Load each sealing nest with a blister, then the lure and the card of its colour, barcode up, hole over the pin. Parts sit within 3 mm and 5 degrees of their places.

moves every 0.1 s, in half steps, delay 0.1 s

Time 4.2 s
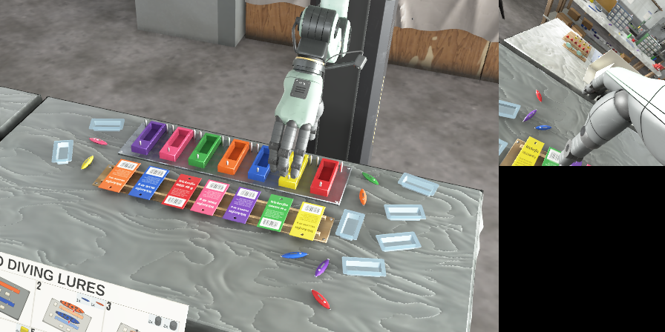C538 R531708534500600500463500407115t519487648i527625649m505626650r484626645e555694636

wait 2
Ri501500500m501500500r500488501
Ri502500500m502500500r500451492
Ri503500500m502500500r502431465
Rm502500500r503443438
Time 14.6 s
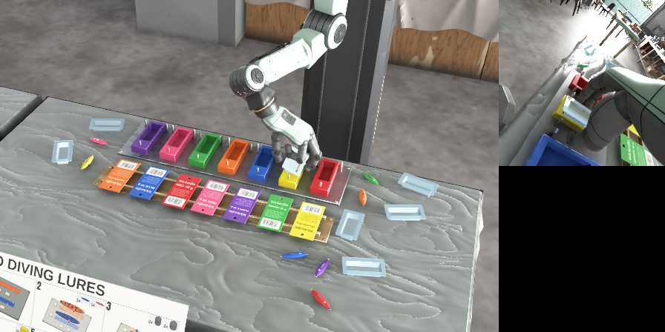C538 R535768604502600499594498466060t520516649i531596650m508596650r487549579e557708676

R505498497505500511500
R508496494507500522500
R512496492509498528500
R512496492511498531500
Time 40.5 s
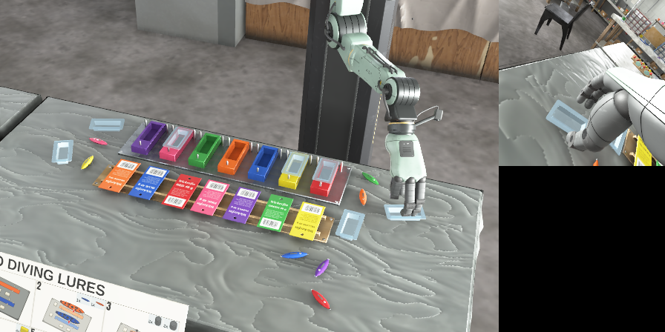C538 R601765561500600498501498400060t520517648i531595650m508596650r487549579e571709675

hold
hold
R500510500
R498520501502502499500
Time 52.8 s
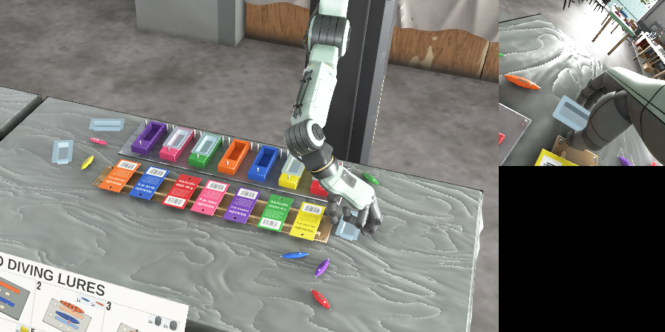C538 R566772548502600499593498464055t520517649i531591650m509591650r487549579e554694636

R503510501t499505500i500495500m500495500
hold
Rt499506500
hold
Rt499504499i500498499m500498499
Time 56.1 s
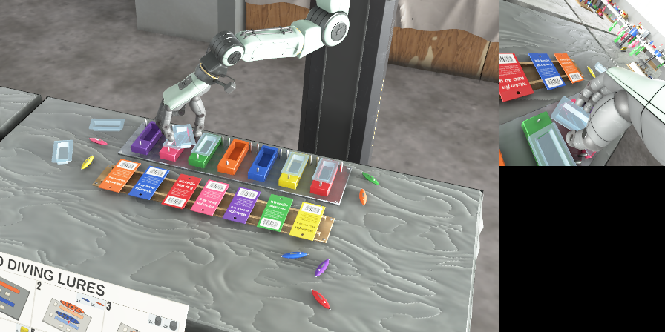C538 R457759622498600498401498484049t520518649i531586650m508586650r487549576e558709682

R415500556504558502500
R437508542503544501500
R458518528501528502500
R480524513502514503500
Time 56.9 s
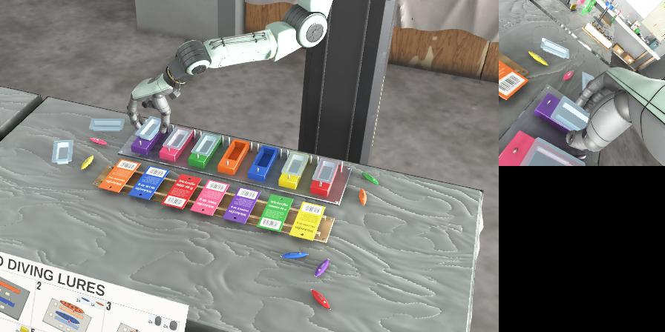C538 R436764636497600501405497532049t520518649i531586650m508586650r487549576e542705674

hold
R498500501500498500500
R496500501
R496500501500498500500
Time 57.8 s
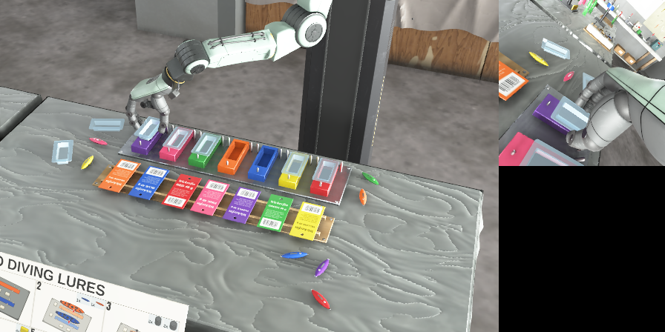C538 R436764637497600501405497531049t520518649i531586650m508586650r487549576e542705674

R498504501
R500508500
R500514500
R500518500
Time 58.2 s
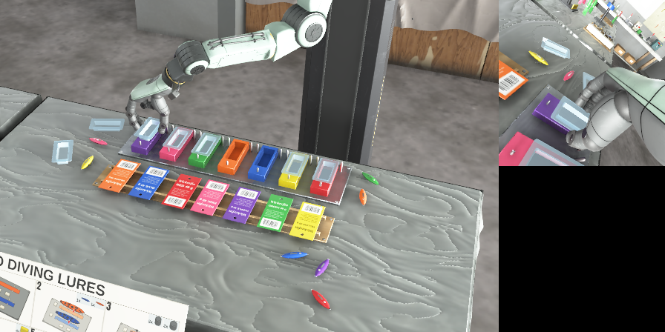C538 R435765637497600501405497531049t520518649i531586650m508586650r487549576e542705674

R500514500
R500508500
hold
hold
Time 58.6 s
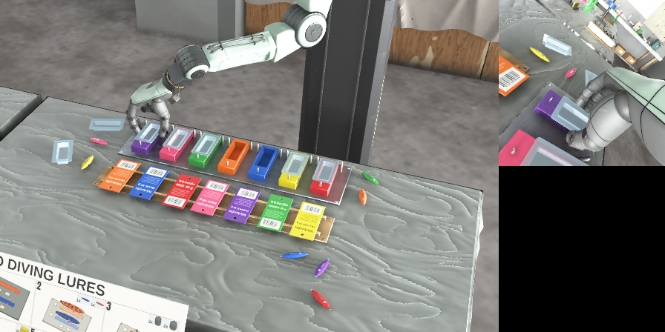C538 R435768637497600501405497531049t520518649i531586650m508585650r487549576e542705674

Rt500503500m500499500
R500502500t500501500i500499500
Rt500499500i500501500m500501500
hold
Rt500499500i500501500m500501500
Rt500499500i500502500m500501500
Rt500497500i500504500m500503500
Rt500496500i500507500m500507500r500500501
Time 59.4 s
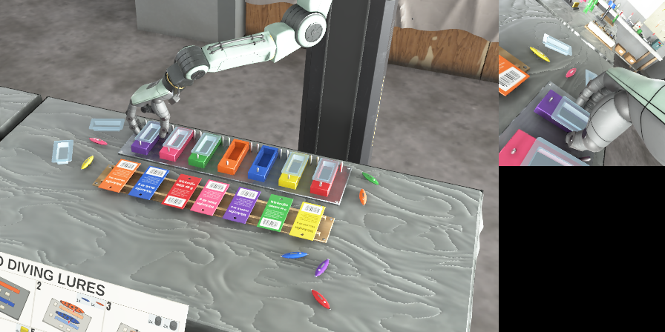C538 R435768637497600501405497531053t520516649i531588650m508587650r487549576e542705674

R500492500t500498500i500507500m500508500r500500503
R500482500t500501500
R500468500t500502500r500500502
R500458500t500503500r500500501
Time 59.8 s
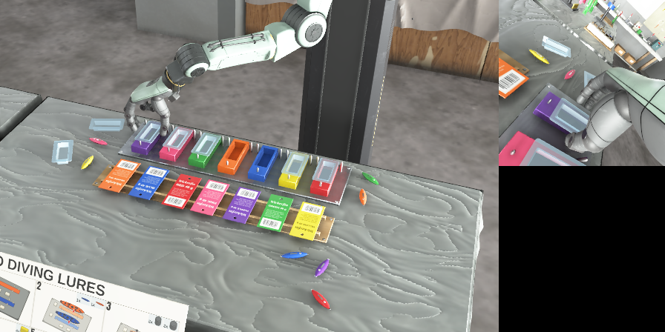C538 R435764637497600501405497531062t520514649i531596650m508596650r487549579e542705674

R500458500
R500466500r500500501
R500480500
R500492500
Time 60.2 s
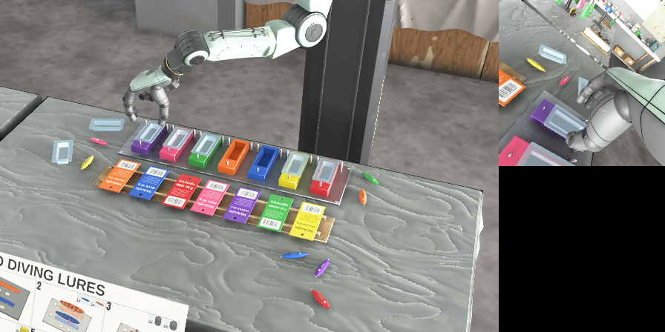C538 R435757637497600501405497531060t520516649i531596650m508596650r487549580e542705674

hold
hold
hold
B501500498
B502500492
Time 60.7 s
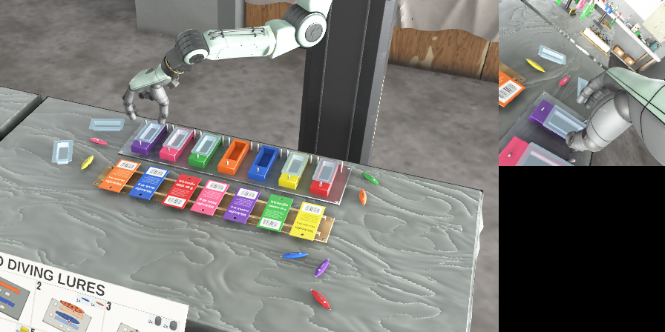C538 R435757637497600501405497531060t520516649i531596650m508596650r487549580e542705674

B504500483
B506500474
B509500467
R498500501 B511500460
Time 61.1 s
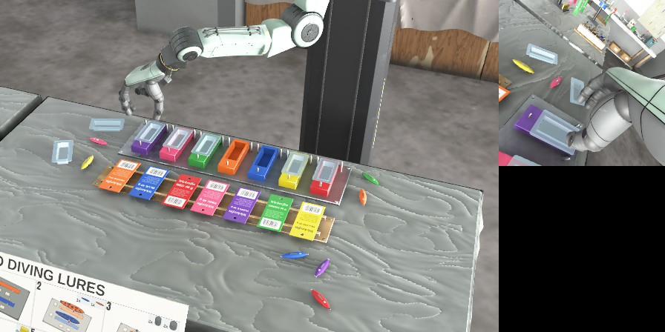C538 R431757643497600501407497537060t520516649i531596650m508596650r487549580e540705674

B512500454
B513499448
B514499443
R500500503 B516499440
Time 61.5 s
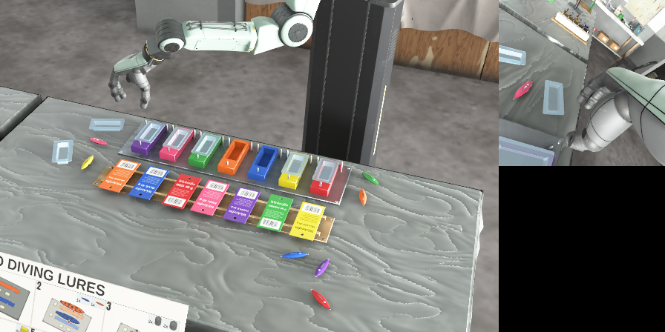C538 R419757663497600502415497552060t520516649i531596650m508596650r487549580e531705675

B517499437
B517499435
B517499434
B517499435
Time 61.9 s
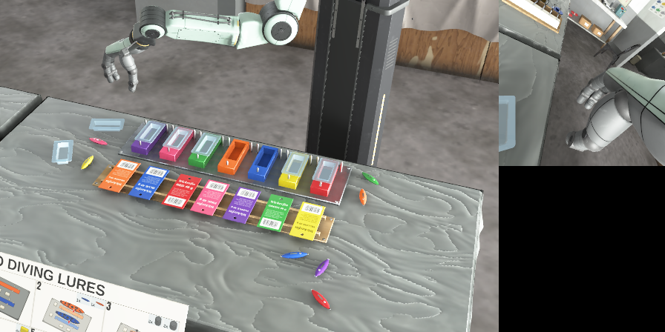C538 R411757685498600502425497566060t520516649i531596650m508596650r487549580e524705677

B517499436
B516499438
B515499442
B514499447
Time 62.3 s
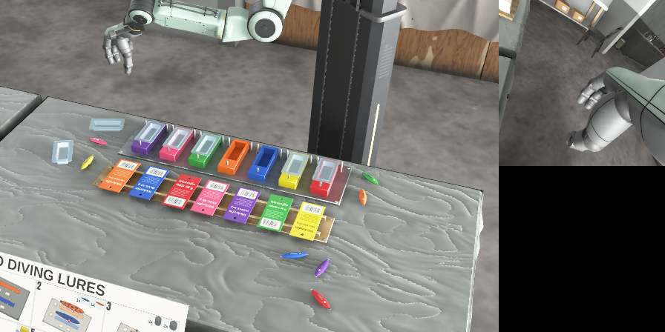C538 R406757714498600502441497580060t520516649i531596650m508596650r487549580e514705682

B513499452
B511499457
R501500498 B509499464
R501500498 B507499472
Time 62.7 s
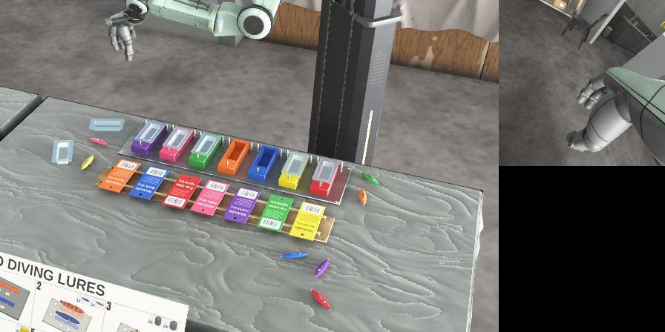C538 R406757732498600502452497588060t520516649i531596650m508596650r487549580e509705686

B505500480
B503500488
R498498498
hold
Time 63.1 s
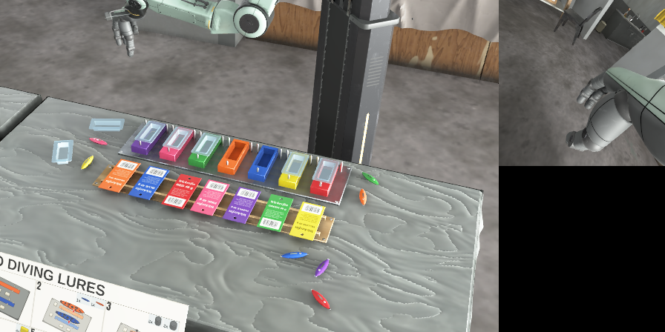C538 R406757737499600503456497590060t520516649i531596650m508596650r487549580e508705687

R500500498
hold
hold
R500500498
R501500486500502500500
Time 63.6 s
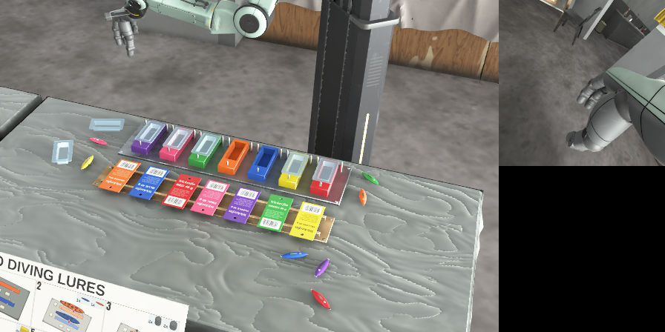C538 R407757737498600503456497590060t520516649i531596650m508596650r487549580e508705687

R500500467500504500500
R498502438500508500500
R497504412500514500500
R497504389500516500500
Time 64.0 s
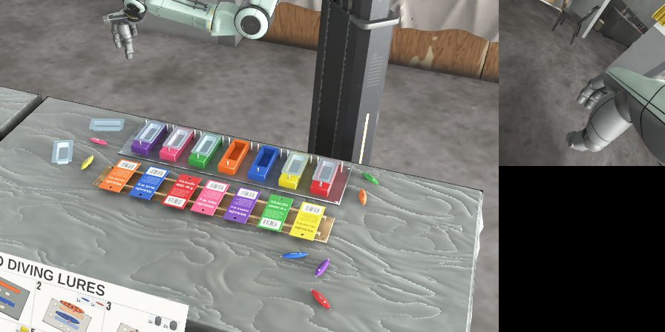C538 R406757729498600503459497591060t520516649i531596650m508596650r487549580e508706685

R497502375500518498500
R497502369498518498500
R494502371498518500500
R494502371498518500500
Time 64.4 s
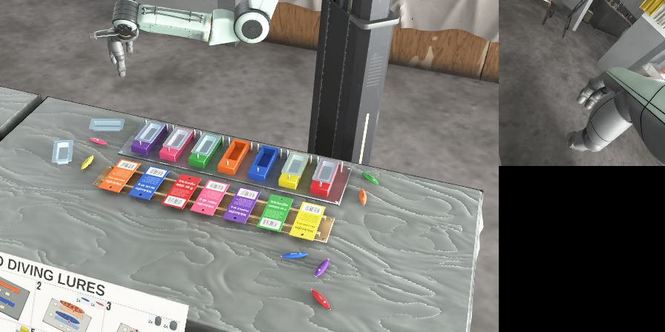C538 R406758703499600504471496596060t520516649i531596650m508596650r487549580e505705677

R497502369498518498500
R495502369498518498500
R494504371498518500500
R496516383498516500500
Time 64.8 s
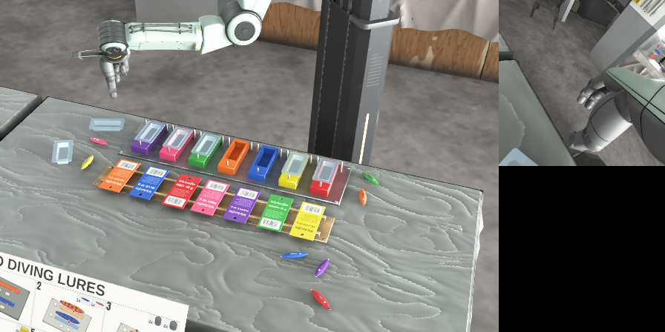C538 R405758675499600504485496599060t520516649i531596650m508596650r487549580e497701667

R497528400496514497500
R497530428496510497500
R498524457498506500500
R499514482
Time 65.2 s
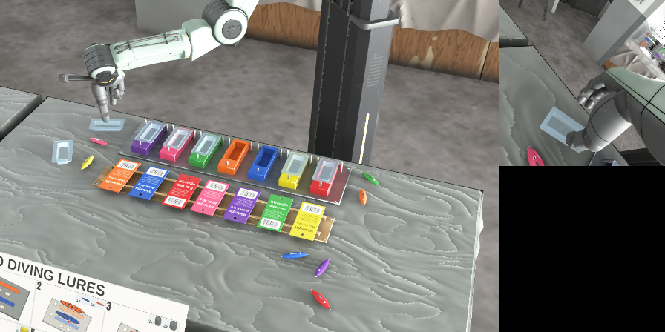C538 R404764652500600504496496600060t520516649i531596650m508596650r487549580e486693655

hold
R500500500498500500500
hold
R498502500
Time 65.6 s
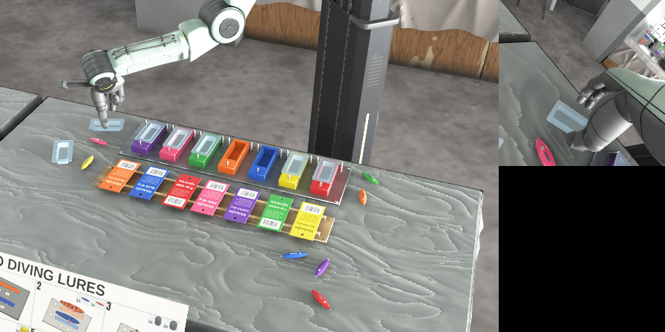C538 R404765650500600503497497600060t520516649i531596650m508596650r487549580e486693655

R496508499500502500500
R496516499500504500500
R496522501498504500500
R500524502
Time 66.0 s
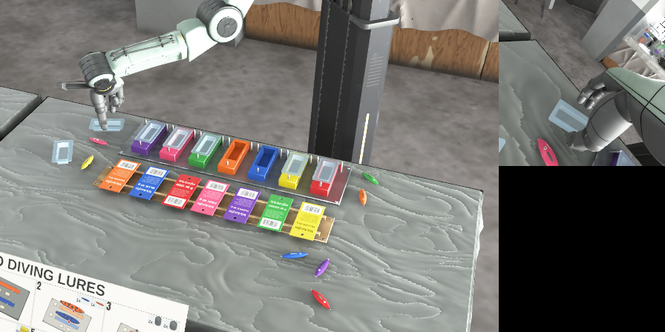C538 R404767650500600503499497600060t520516649i531596650m508596650r487549580e484692654

R500520500
R500516500
R500510500
hold
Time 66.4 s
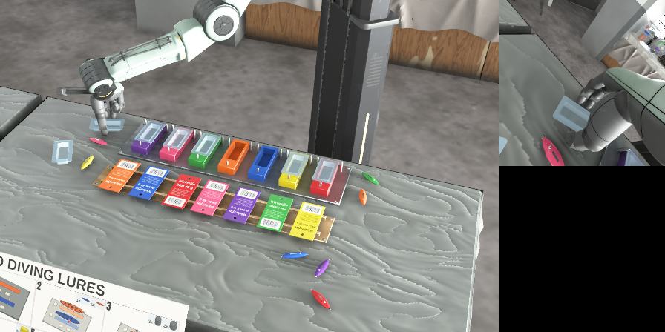C538 R403772650500600503500497600060t520516649i531596650m508596650r487549580e482691653

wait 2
Rt500503500i500496500m500496500
R500498500502500500500t500505500i500495500m500494500
Ri500495500
Rt499504500i500494500m500494500
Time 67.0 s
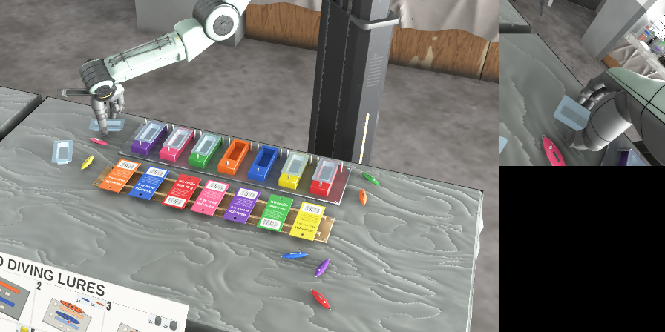C538 R403772650500600503500497600054t520519649i531593650m508592650r487549580e482691653

Rt499504500
Rt500501500i500499500m500499500
Rt501502499m500500499r500500498
Rr500500497
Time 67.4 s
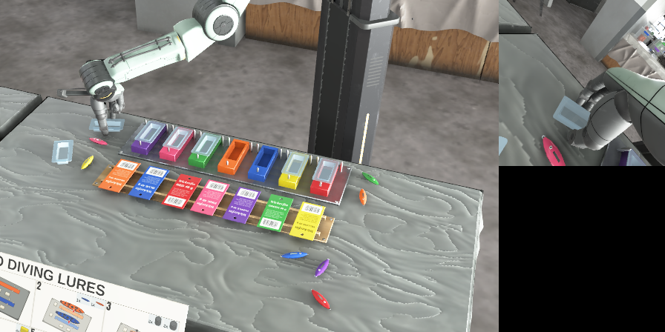C538 R403772650500600503500497600049t519520649i531589650m508589651r487549580e482690653

R500498500t500504499i500498499m500497499r500500497
R502486500t500504500
R502472500
R500454498
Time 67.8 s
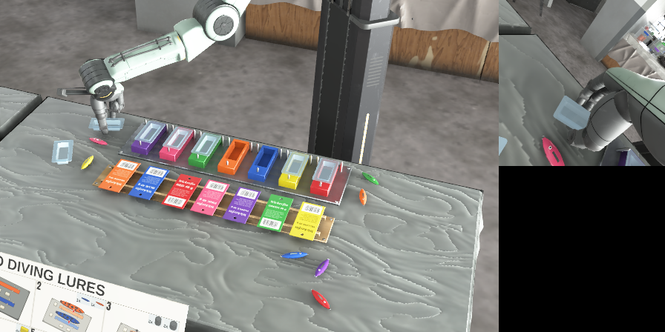C538 R404770650500600503500497600049t520520648i531589650m508588650r487549576e483691654

R505444497500498500500
R522454492500492500500
R539470485500484500500
R564484476500476498500
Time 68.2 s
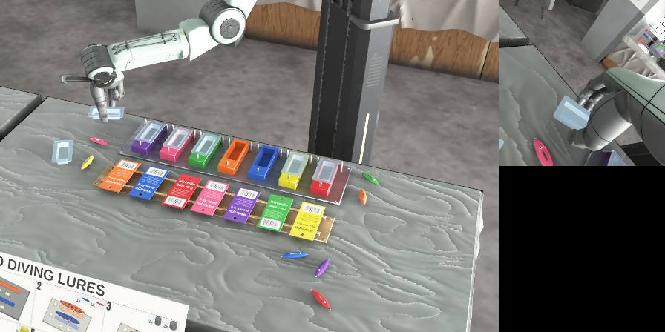C538 R407760649499600503495497600049t520520649i531589650m508588650r487549576e491696656

R585496469500468498500
R601502464500462500500
R611502460500458500500
R616502457500456500500
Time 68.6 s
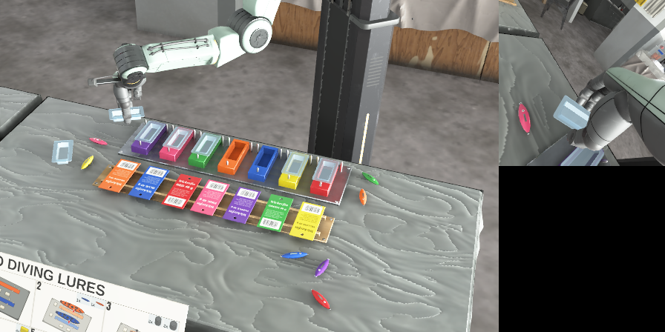C538 R425758642498600503470497595049t520520649i531589650m508588650r487549576e513706662

R618502455500456498500
R618504457500456498500
R616504457500454498500
R614502457498454498500
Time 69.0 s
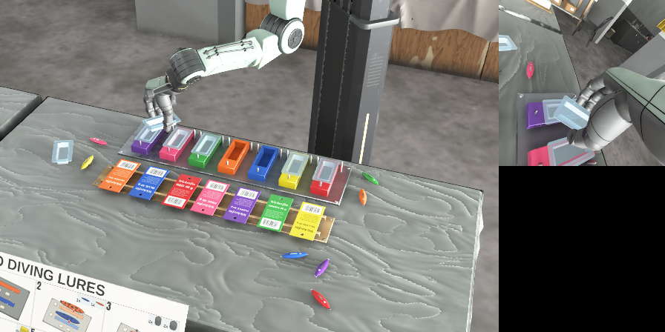C538 R448758634497600503444496583049t520520649i531589650m508588650r487549576e529709671

R612502458498456498500
R609502460498458498500
R605502461498460498500
R599502464498462498500
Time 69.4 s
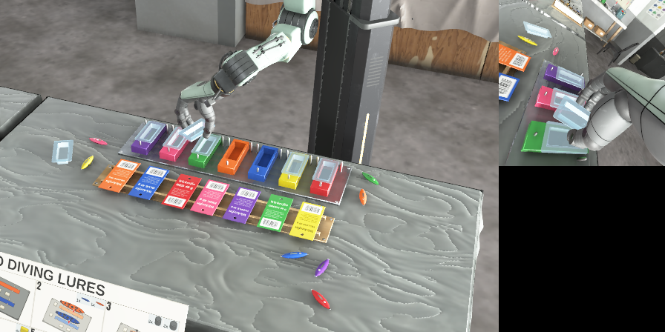C538 R475758623496600502418496557049t520520649i531589650m508588650r487549576e539709688

R592504467499464496500
R577508472501470496500
R553518480500480498500
R529526487498488498500
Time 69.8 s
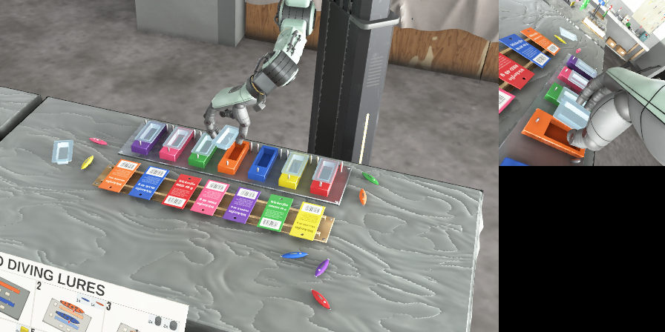C538 R493759617496600502407495536049t520520649i531589650m508588650r487549576e538708694

R511528494
R504522499
hold
hold
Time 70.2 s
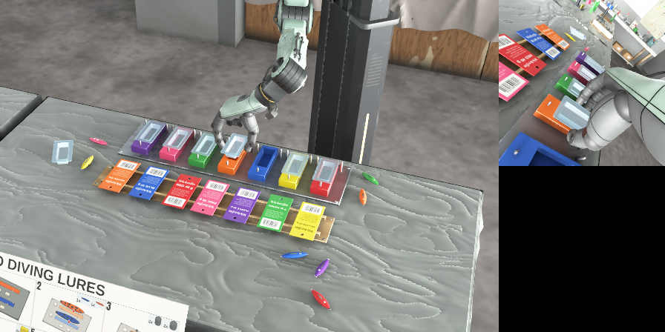C538 R496764616496600501405496532049t520520649i531589650m508588650r487549576e537708695

hold
R498502500
R498504502
R500506500
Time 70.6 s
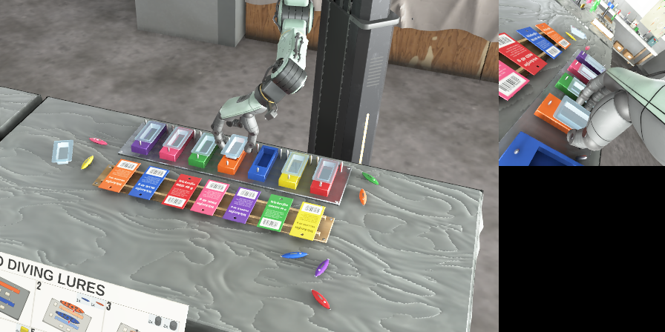C538 R496764616497600501405497532049t520520649i531589650m508588650r487549576e537708695

R500508500
R500514500
R500520500
R500516500
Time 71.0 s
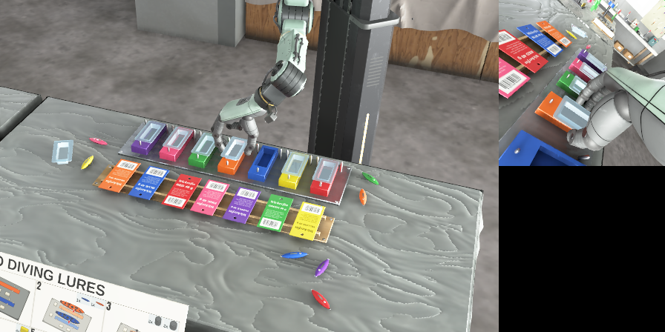C538 R496767616497600501405497532049t520520649i531589650m508588650r487549576e537708695

R500508500
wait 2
R500500500t501503500m500499500r500500499
Rt500501500i500499500
Rt500499500i500501500m500501500r500500501
Rr500500501
Rt500499500i500501500m500501500
Rt500499500i500502500m500501500
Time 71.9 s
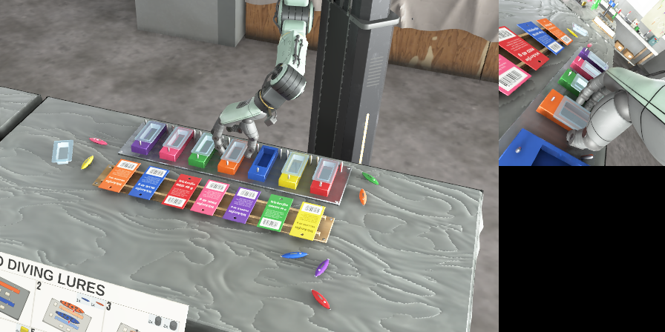C538 R496769616497600501405497532052t520519649i531590650m508590650r487549577e537708695

Rt500497500i500503500m500503500
Rt500497500i500505500m500506500r500500501
Rt500498500r500500502
R500492500r500500502
R500480500r500500502
